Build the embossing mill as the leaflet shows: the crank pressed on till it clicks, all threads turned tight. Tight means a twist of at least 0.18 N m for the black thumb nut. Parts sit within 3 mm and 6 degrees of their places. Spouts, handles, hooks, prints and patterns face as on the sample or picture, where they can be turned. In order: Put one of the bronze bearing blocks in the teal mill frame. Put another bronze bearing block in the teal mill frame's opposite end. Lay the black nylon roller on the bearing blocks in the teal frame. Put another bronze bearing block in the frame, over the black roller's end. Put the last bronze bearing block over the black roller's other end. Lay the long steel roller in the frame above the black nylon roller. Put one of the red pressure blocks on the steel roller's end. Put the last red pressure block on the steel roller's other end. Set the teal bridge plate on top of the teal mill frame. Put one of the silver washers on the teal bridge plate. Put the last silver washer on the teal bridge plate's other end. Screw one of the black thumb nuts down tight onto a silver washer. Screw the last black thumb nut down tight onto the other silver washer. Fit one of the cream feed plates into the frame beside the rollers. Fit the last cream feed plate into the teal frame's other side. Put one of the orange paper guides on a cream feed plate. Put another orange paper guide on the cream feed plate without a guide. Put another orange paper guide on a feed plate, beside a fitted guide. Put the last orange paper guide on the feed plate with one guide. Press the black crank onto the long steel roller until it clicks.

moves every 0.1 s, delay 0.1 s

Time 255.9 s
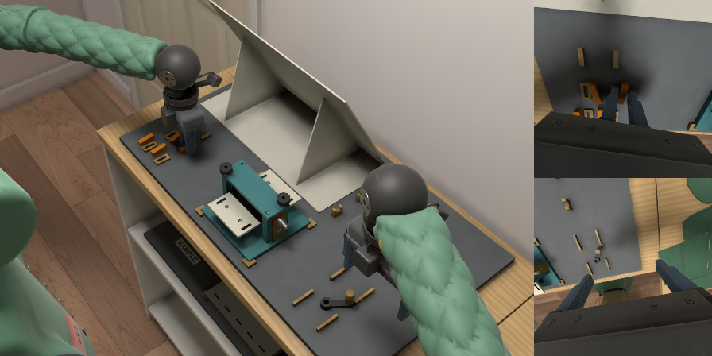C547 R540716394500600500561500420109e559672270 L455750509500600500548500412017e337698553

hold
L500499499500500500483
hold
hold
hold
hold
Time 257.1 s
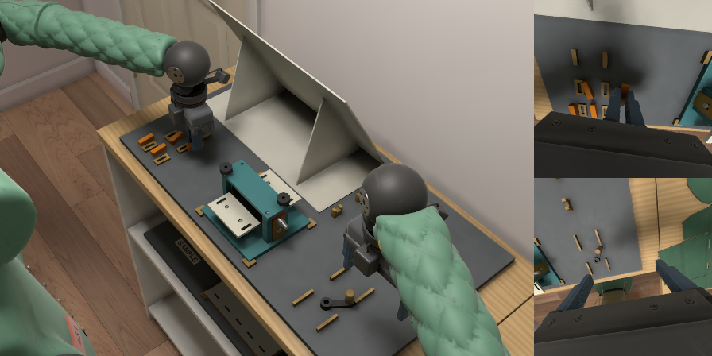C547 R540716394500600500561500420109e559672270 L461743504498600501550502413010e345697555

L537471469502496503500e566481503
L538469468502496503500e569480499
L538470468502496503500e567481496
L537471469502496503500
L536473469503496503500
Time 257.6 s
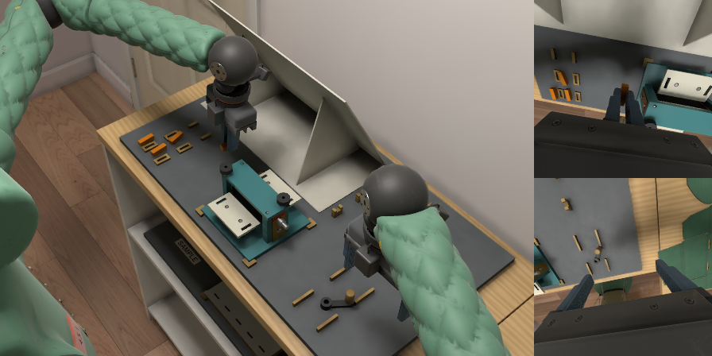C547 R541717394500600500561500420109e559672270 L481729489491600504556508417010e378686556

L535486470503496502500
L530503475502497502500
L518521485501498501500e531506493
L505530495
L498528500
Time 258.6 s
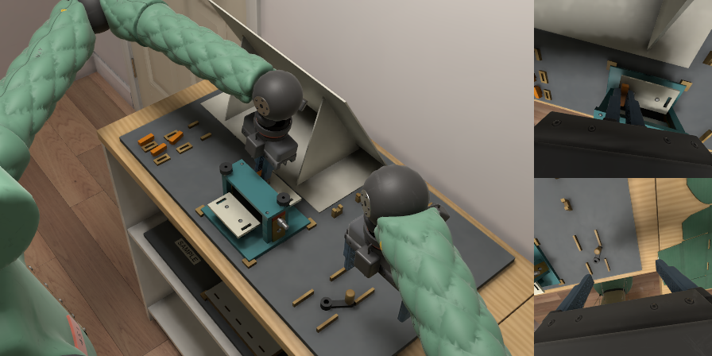C547 R541717394500600500561500420109e559672269 L496737476487599508560514421010e405686551

hold
hold
L498499501
L498499502
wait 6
L499500500
L499501499
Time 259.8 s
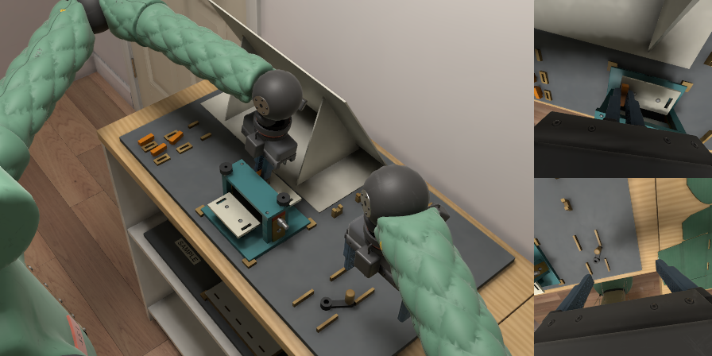C547 R541717394500600500561500420109e559672270 L496737477487599508560514421010e404686551

L499502499500499499500
hold
L500500500
hold
L500500500498500498500
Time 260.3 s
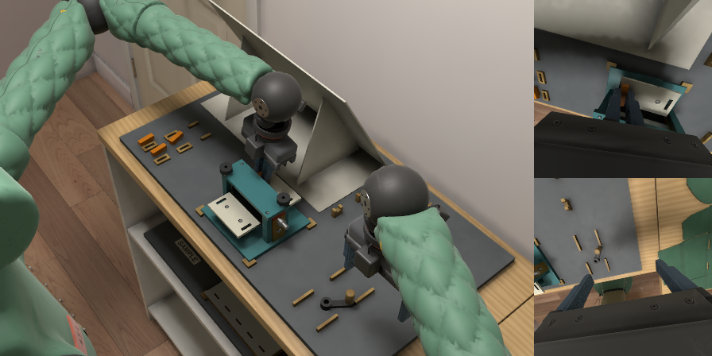C547 R541716394500600500561500420109e559672270 L496738477487599508561514422010e405686551

L498500500496500494500
L497501501494500491500
L497502501495500491500
L498500500496500494500
R499499500 L499499500
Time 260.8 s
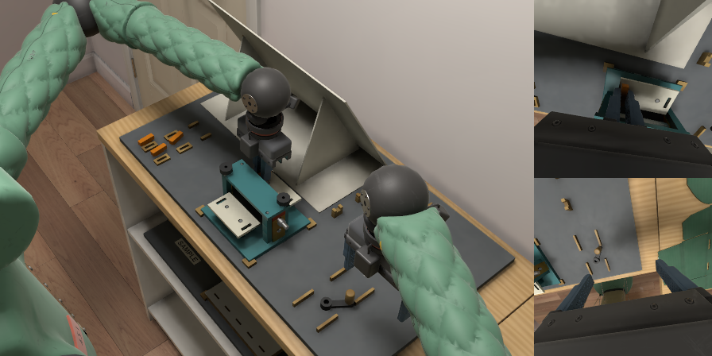C547 R540716394500600500561500420109e559672270 L496739477497600501561502421010e398690553

hold
hold
hold
L499499500500500499510
L499499500500500499507
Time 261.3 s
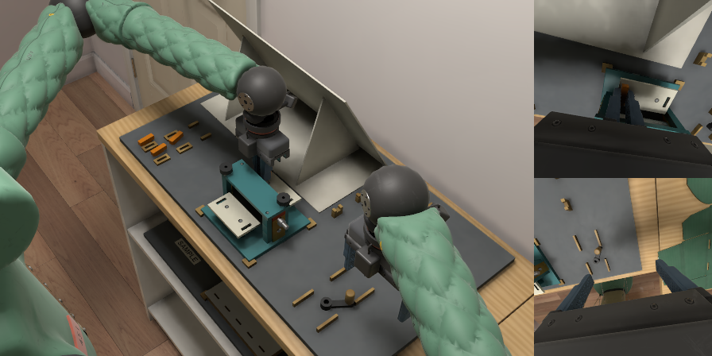C547 R541717394500600500561500420109e559672270 L496739477500600499561500421010e396691554

hold
hold
hold
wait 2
L498489500
L498478500
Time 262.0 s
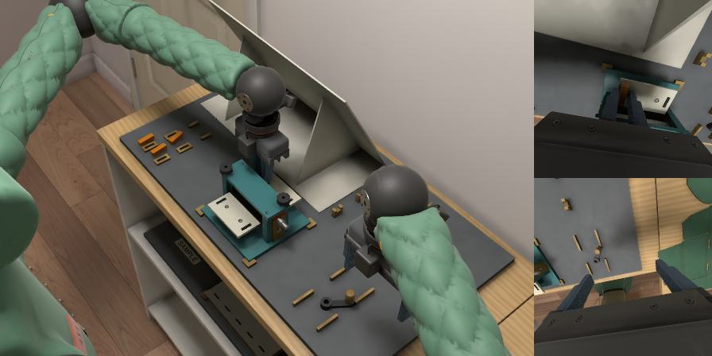C547 R541717394500600500561500420109e559672270 L496739477500600499561499421017e396691554

L496465502e500484498
L491460505e494483499
L476473512500499500500e476490503
L461492521500498501500
L453507526500497500500
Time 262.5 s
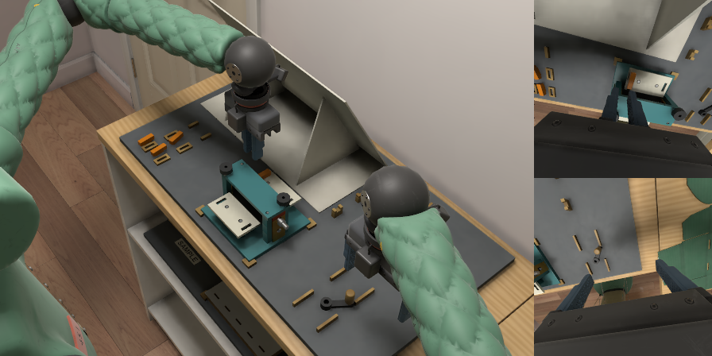C547 R541717394500600500561500420109e559672270 L489725480500600500562500422017e390684554

L453514526500497500505
L452517526500497500500
L454517525
L453517525500498501496e441513497
L454517524501497501500e443511494
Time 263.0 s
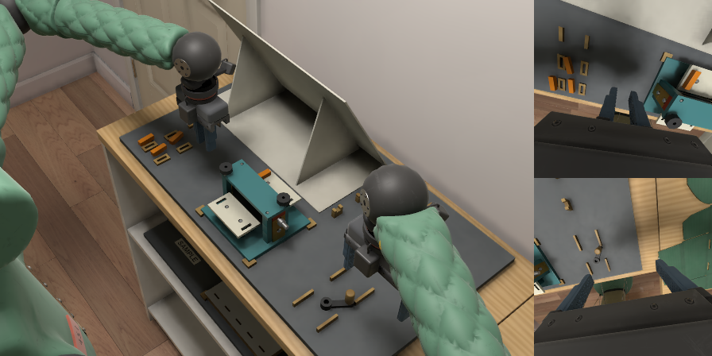C547 R540717394500600500561500420109e559672270 L463734495500600499566500425022e353692556

L455517524501497500500e442512491
L457516523500497500500e445511488
L462515521
L469513517500498500500
L479512510
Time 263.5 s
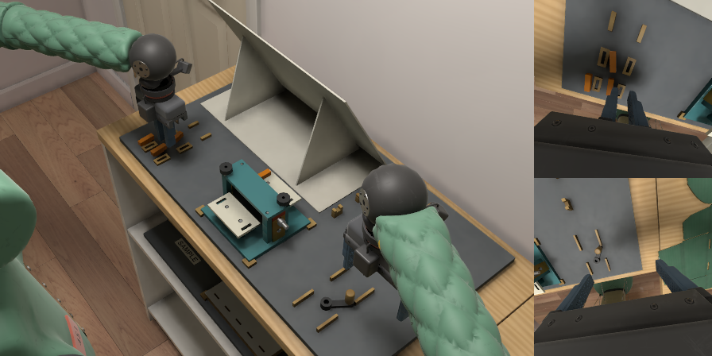C547 R540716394500600500561500420109e559672270 L443742506500600500569500428018e328696551

L487510506
L495506502
hold
hold
hold
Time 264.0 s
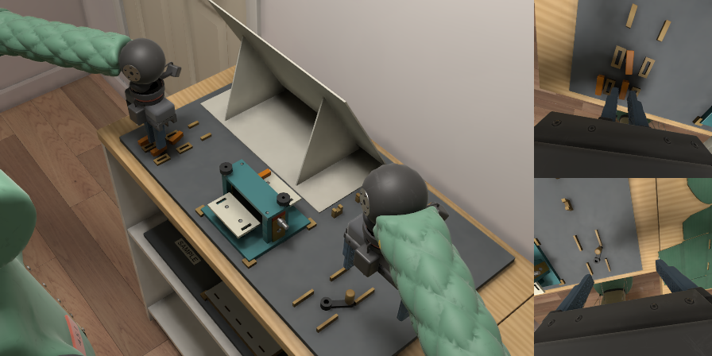C547 R540717394500600500561500420109e559672270 L439746509500600500570500428018e319699548

hold
hold
L500498498
L501498497
hold
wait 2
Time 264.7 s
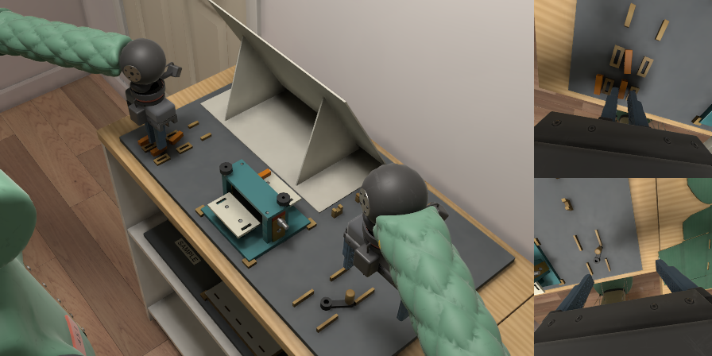C547 R540717394500600500561500420109e559672270 L439746508500600500570500428018e319698548

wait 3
L500502499500499500500
L499507499
L499510499501499500500
L499510500
L500506499
L500502499
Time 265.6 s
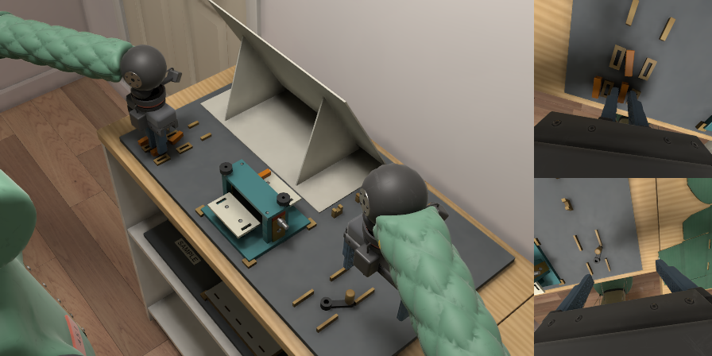C547 R540717394500600500561500420109e559672270 L439750508500600500570500429018e319699548

L500500499500500500500
L500499499500500500482
hold
hold
hold
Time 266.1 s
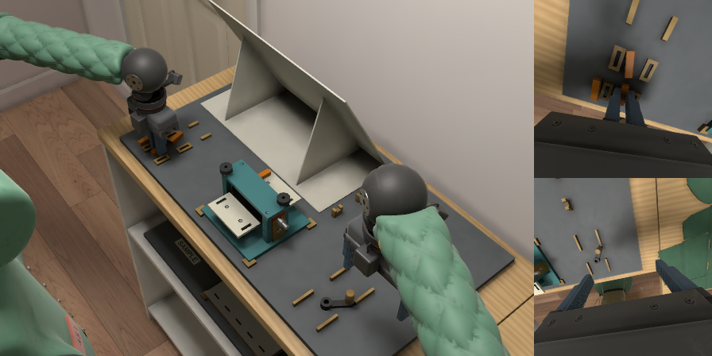C547 R540717394500600500561500420109e559672270 L439751508500600500570500429010e319700548

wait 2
L503490494500500501500
L508482488501501501500
L516476478501502502500
L523474469501502502500
L528472463502503503500e564484516
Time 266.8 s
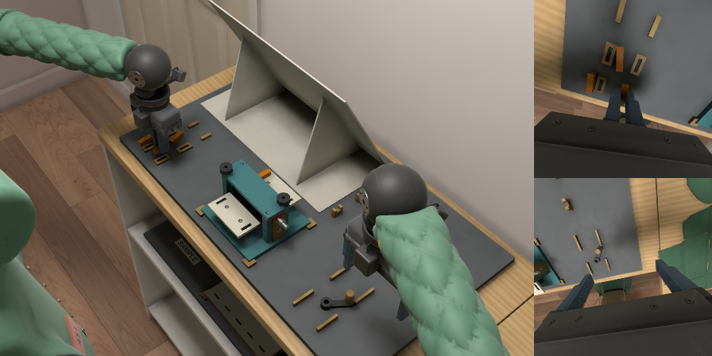C547 R540716394500600500561500420109e559672270 L444744502498600501569502428010e333697552

L530471461502503503500e570482513
L530471459501503503500e572480509
L530472459501503503500e572480505
L529472460501502503500e570479501
L529472460501502503500e571478496
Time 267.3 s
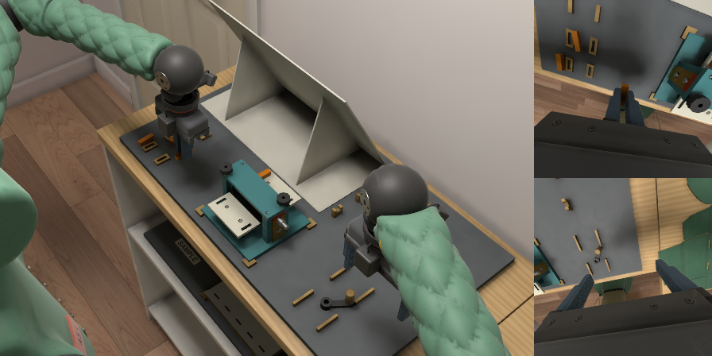C547 R540717394500600500561500420109e559672270 L458731484493600504566508425010e361688556

L530472460501503502500
L529476461502503502500
L524497467502503502500
L518519475501502502500
L509533487500501501500
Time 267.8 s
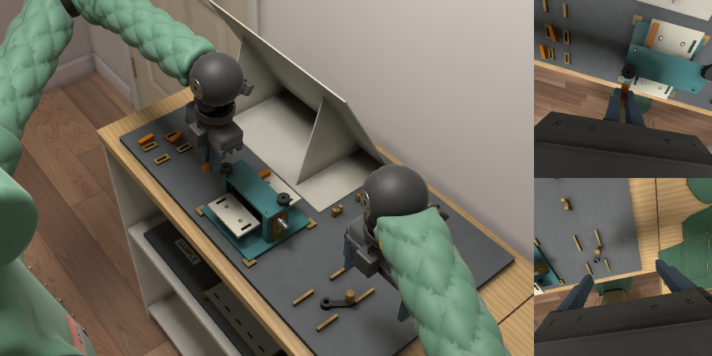C547 R541717394500600500561500420109e559672270 L473721464489599508561513422010e395678552

L502534496e510518500
L498528501
L498519501500500500500
L499510500
hold
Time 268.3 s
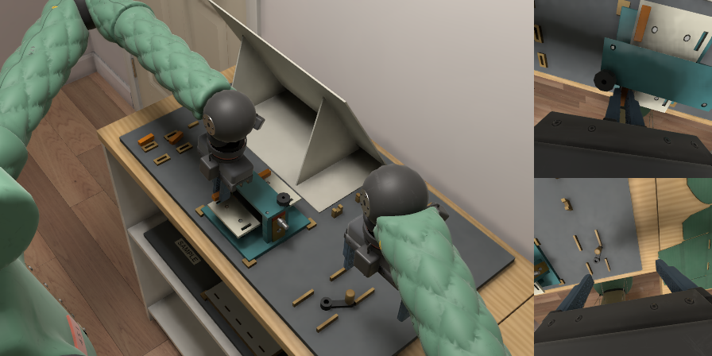C547 R540717394500600500561500420109e559672270 L476736461487599508561514422010e401684552

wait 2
L498498500
hold
L498499500
L497499501
hold
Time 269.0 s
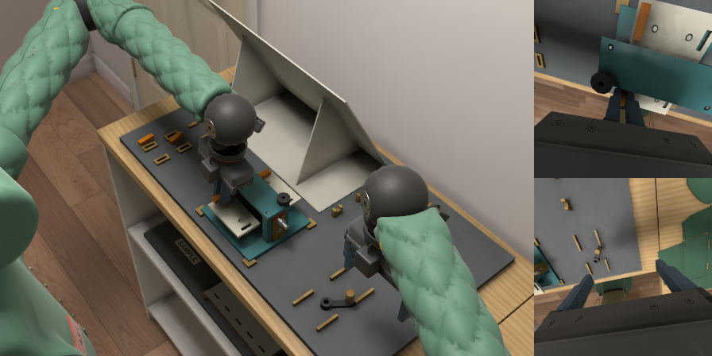C547 R541717394500600500561500420109e559672270 L476737461487599508561514422010e401685552

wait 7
L499499500
hold
hold
L499500500
L499502500
L499502500
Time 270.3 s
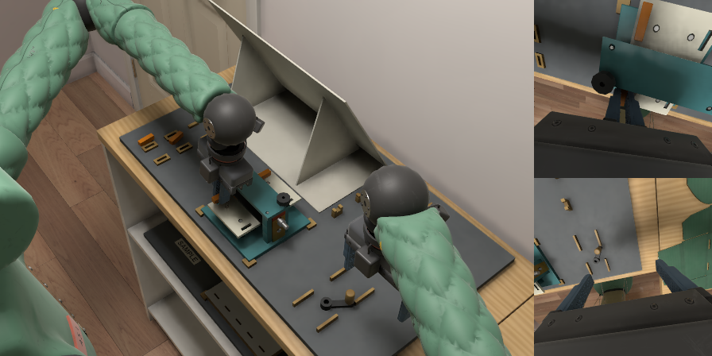C547 R541717394500600500561500420109e559672270 L476737461487599508561514422010e401685552

L500501500
hold
L500500500
L500500500498501497500
L499500500496501493500
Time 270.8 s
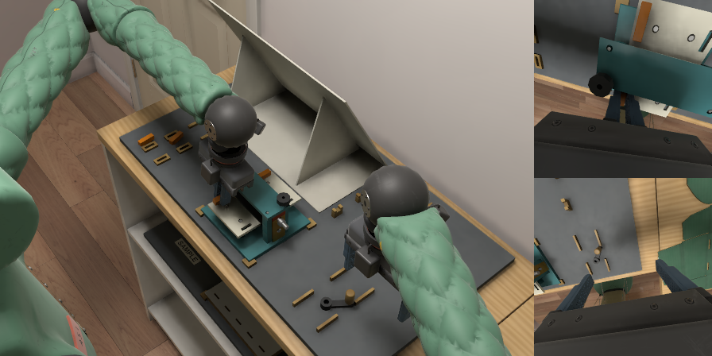C547 R541717394500600500561500420109e559672270 L476738461487599508560514422010e401686552

L498501501494500491500
L497501501495499492500
L498501500496500494500
hold
hold
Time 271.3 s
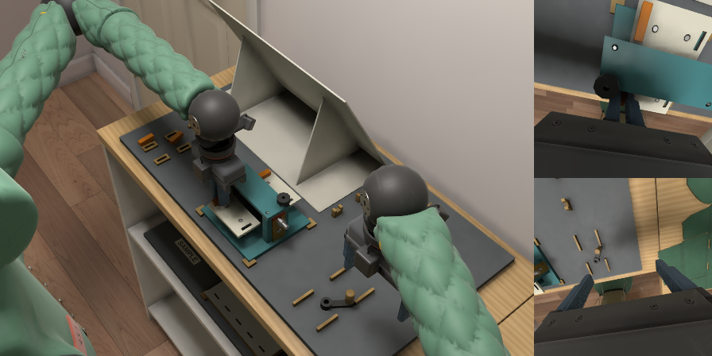C547 R540717394500600500561500420109e559672270 L476739462500600500561500421010e392690554

hold
L499499500500500500510
L499499500500500500507
hold
hold
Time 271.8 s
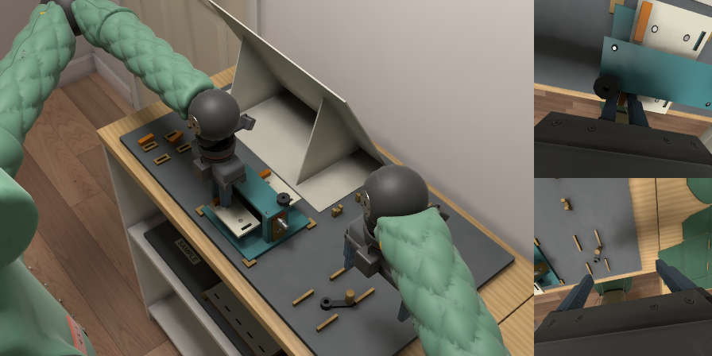C547 R541717394500600500561500420109e559672270 L476739462500600500561500421017e392690554

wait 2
L499489500
L499477500
L498463501e499481498
L497456504500499500500
L490464517500497500500
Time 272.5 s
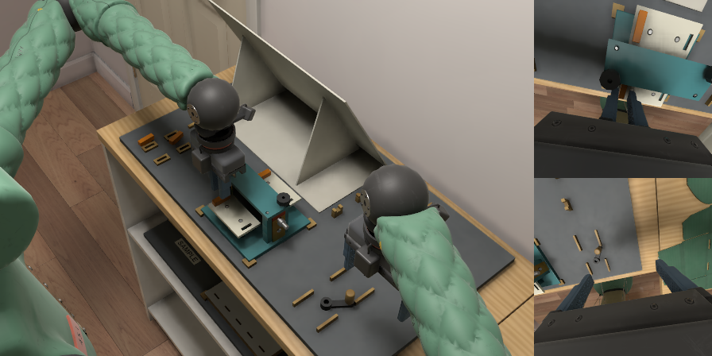C547 R541717394500600500561500420109e559672270 L476728462500600500561500421017e390682554

L482482533500496500500
L477501544500494500500
L475515547500493500505
L475521547500493500500e443520503
L475521546500493500500e443517500
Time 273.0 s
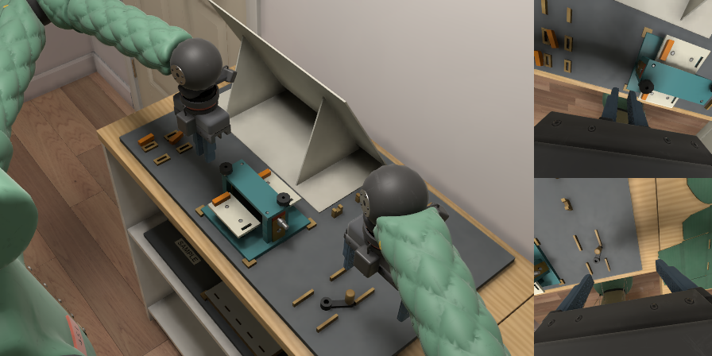C547 R540717394500600500561500420109e559672270 L467725478500600500567500426017e370686556

L476521546501493500496e448517497
L476521545501493500500e450516495
L476521546501493500500e452515493
L478519543500494500500e458512492
L480519538500494500500
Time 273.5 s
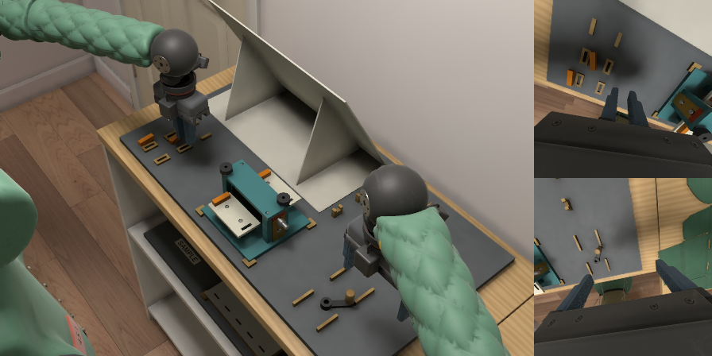C547 R540716394500600500561500420109e559672270 L455736503500600500576500435018e340694554

L484517532501495500500
L489513521501497500500
L494511512500498500500
L497506504
hold
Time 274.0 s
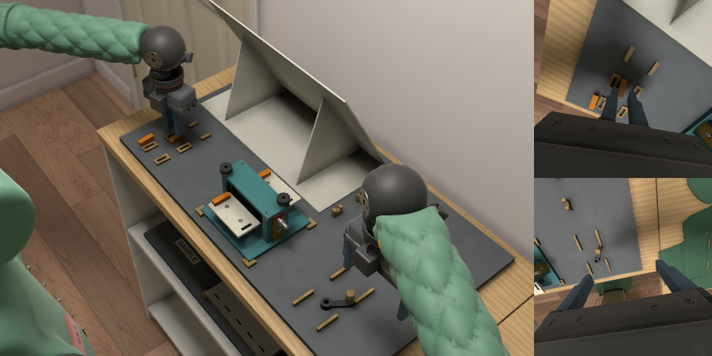C547 R540716394500600500561500420109e559672270 L447745518500600499581500441018e326698550

hold
hold
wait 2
L501498497
hold
hold
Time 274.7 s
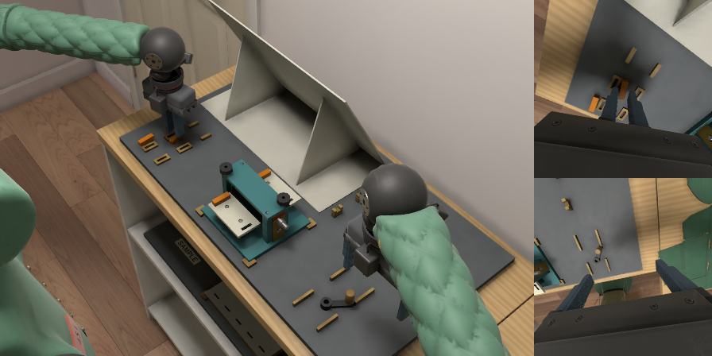C547 R540716394500600500561500420109e559672270 L448746518500600500581500441018e326699550

L500498499
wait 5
L499503499501499500500
L499507499501498500500
L499510499
L500510499
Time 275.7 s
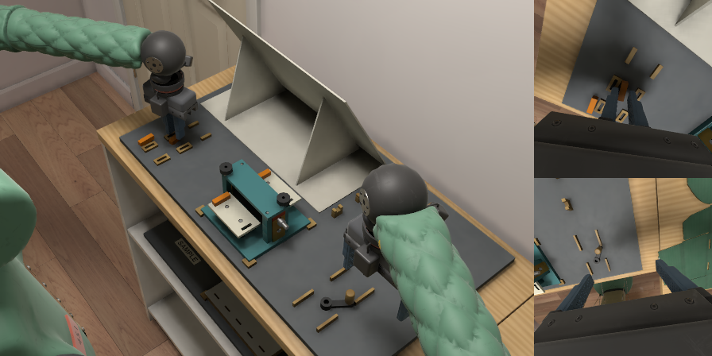C547 R540717394500600500561500420109e559672270 L448748518500600500582500443018e326699550

L500507499
hold
hold
L499499499500500500482
hold
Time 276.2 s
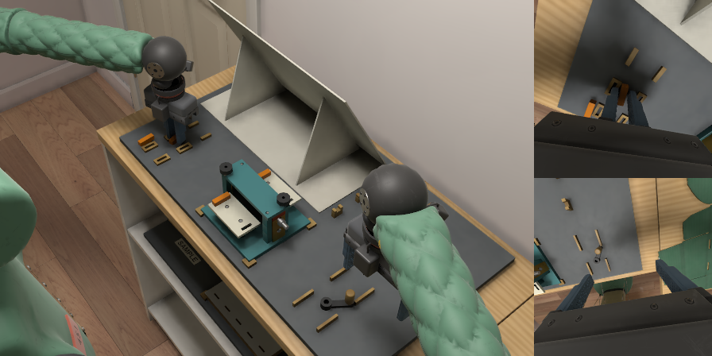C547 R540717394500600500561500420109e559672270 L448751518500600500582500443011e326700550

hold
hold
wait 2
L503491493
L507482486501502501500
L513476476501503501500
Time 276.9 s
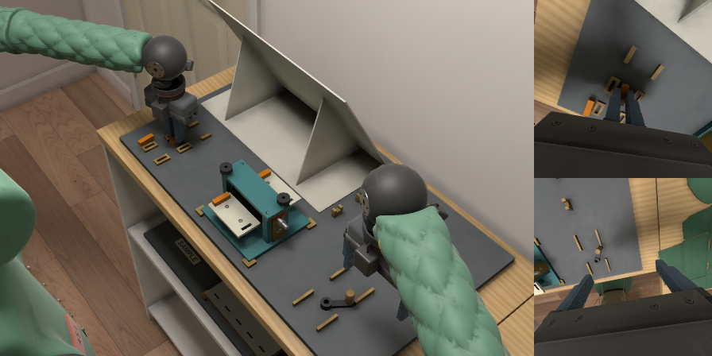C547 R540716394500600500561500420109e559672270 L449748515500600501581501442010e329699551

L518474466501504502500e541487511
L522473459501504502500
L524472455501505502500
L524473454501505502500
L524472455501505502500
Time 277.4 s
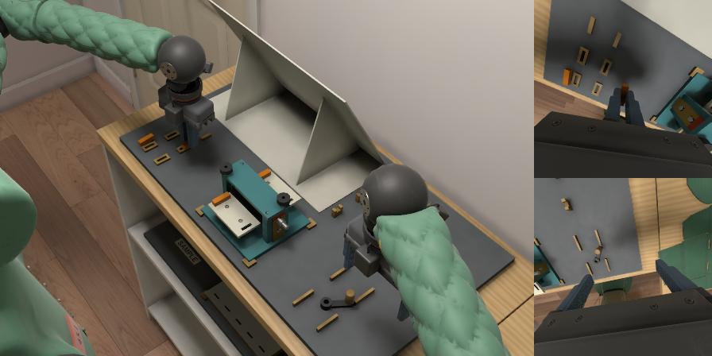C547 R540717394500600500561500420109e559672270 L459736498497600503577504436010e347694555

L524472455501505502500e565482501
L524473455500505502500e563480498
L524473455501505502500e563478495
L523473455501505502500e563478491
L523473456501504502500e562480488
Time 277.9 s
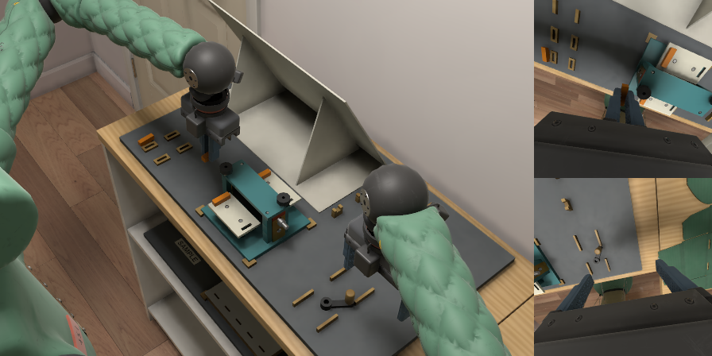C547 R541717394500600500561500420109e559672270 L472722474493600505571509430010e380683555

L524473456500504502500e561479484
L523473456500505502500
L522477458500505502500
L520494462501505502500
L516515468501505502500
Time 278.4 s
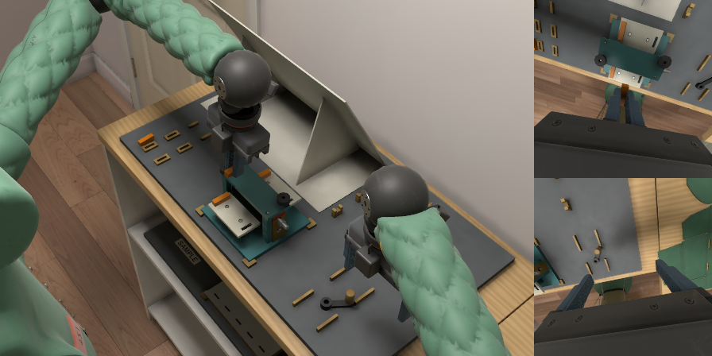C547 R541717394500600500561500420109e559672270 L485710451489599507564512424010e410670546

L509535482
L502546495499502501500
L498546501e504527504
L497539501
L498529499
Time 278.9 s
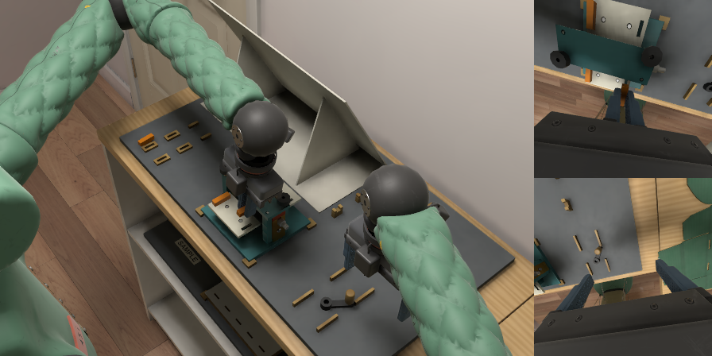C547 R541717394500600500561500420109e559672270 L488730445487599508560514421010e423678543

L499520499
L499509500
hold
hold
hold
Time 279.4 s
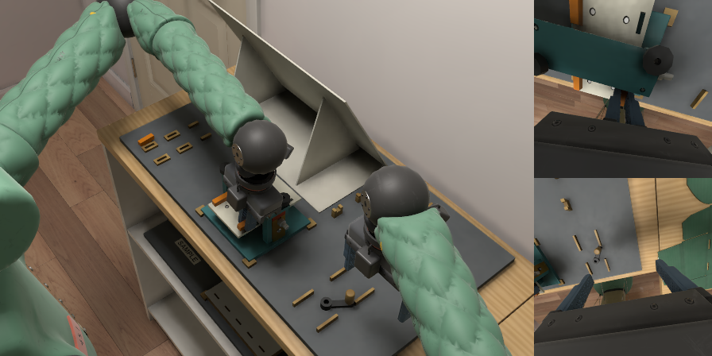C547 R541717394500600500561500420109e559672270 L488737445487599508560514421010e424683544

hold
hold
hold
L498499501
hold
L498499501
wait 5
L499499500
L499501500
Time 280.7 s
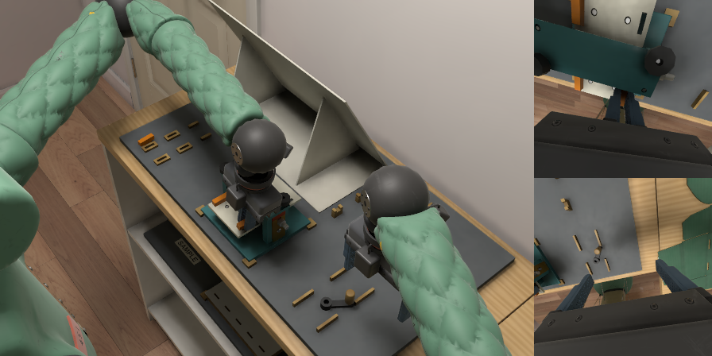C547 R541717394500600500561500420109e559672270 L488737445487599508560514421010e423683544

hold
L500501500
hold
L500500500
L500500500499500497500
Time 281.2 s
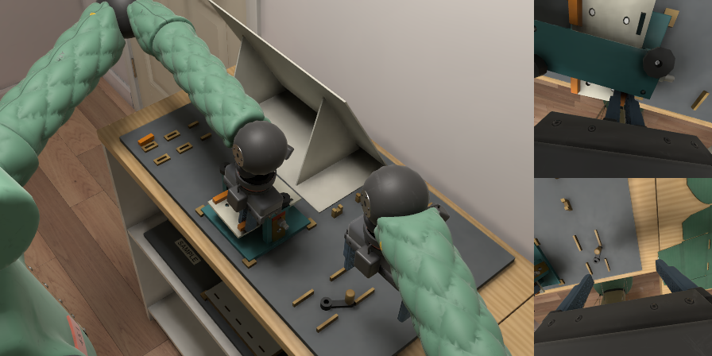C547 R541717394500600500561500420109e559672270 L489738445487599508560514421010e424684544

L499500500496500493500
L498501500494500491500
L497501501495500491500
L498501501497500494500
hold
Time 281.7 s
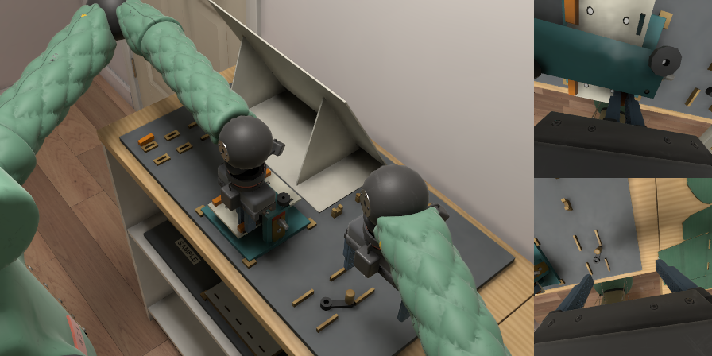C547 R541717394500600500561500420109e559672270 L488739445499600501561502421010e418687547

hold
hold
L499499500500500500510
L498499500500500500507
hold
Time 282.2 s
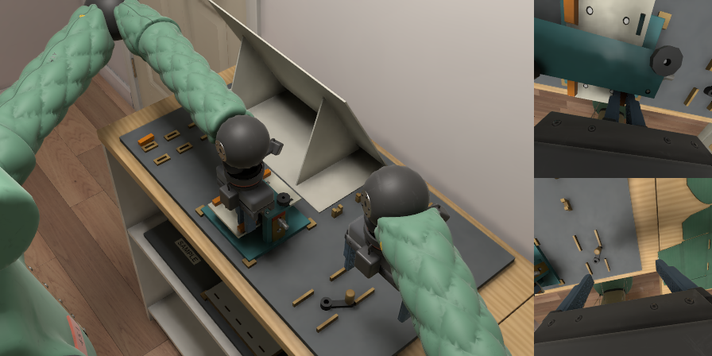C547 R541717394500600500561500420109e559672270 L488739445500600501561501421020e416688547

hold
hold
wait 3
L498489502
L495480506
L485478517
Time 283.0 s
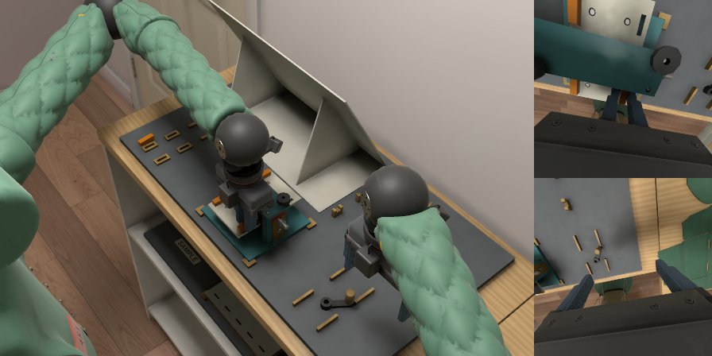C547 R541717394500600500561500420109e559672270 L488737446500600501561501421017e416687548

L474485529499499500500
L467494539e441504517
L465503543500498500505
L464507544
L464507543500498500500
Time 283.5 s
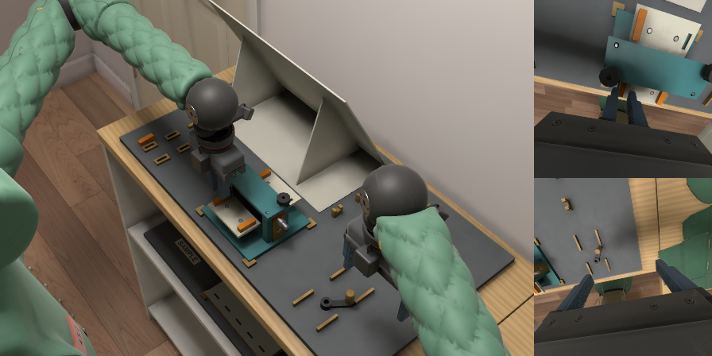C547 R540716394500600500561500420109e559672270 L474733463500600500563500422017e392686554

L464507543
L463508544500498500496
L464507543e433511497
L464507544501498500500e434509493
L464507544e437509489
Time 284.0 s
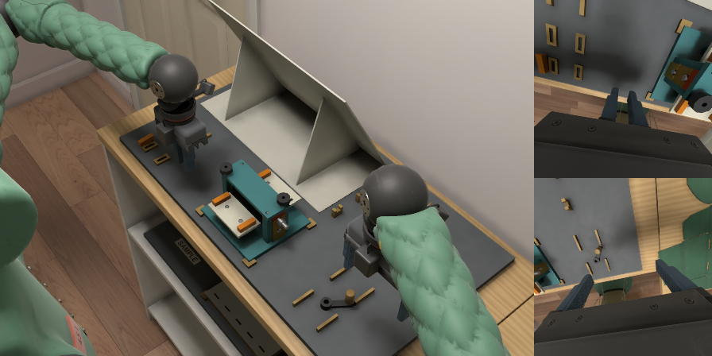C547 R540716394500600500561500420109e559672270 L453738488501600500565499424018e347694555

L464507544500498501500e438511487
L465507543500498501500e441510485
L466507541501498500500e445508483
L470507535e455506483
L476507529500499500500
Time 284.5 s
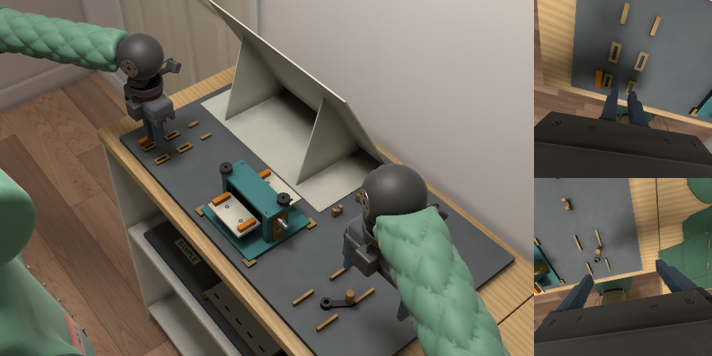C547 R540716394500600500561500420109e559672270 L436742510501600500567499426018e315698546

L483508521
L490507512
L496505504
hold
hold
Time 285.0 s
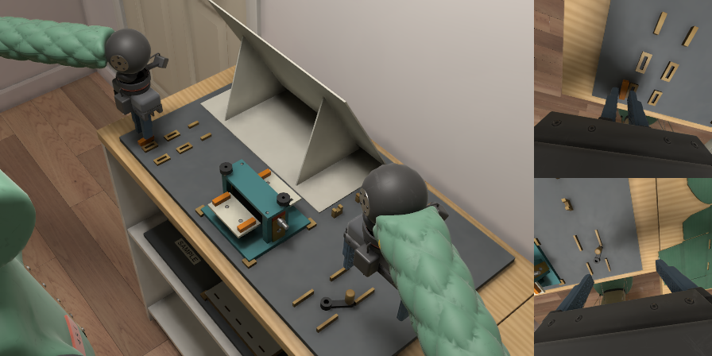C547 R540717394500600500561500420109e559672270 L431746517500600499568499426018e307700542

L499498499501499500500
L499498499
hold
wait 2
L501498498
hold
